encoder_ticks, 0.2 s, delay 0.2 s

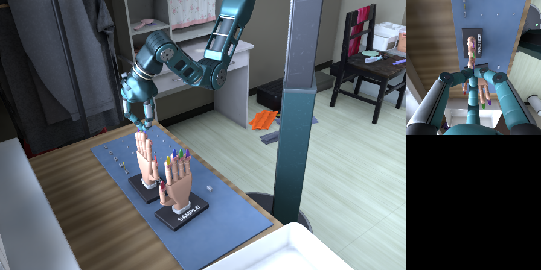R joints -66 35 98 -31 -103 -145, 328 420 255, 0 0 -100, -96 -27 0, 0, tips 0 -8 153, 7 4 153, -5 3 151. Torso joints 755. Base. Camera -41 1267 783, 19 -82 -53, -98 -20 -4
1297,2448,3167,1697,874,397,0,0,-8,153,7,4,153,-5,3,151,755,0,0,2048

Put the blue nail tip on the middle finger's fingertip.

1296,2443,3163,1698,881,403,0,1,0,148,-1,-4,146,-4,2,151,755,0,0,2048
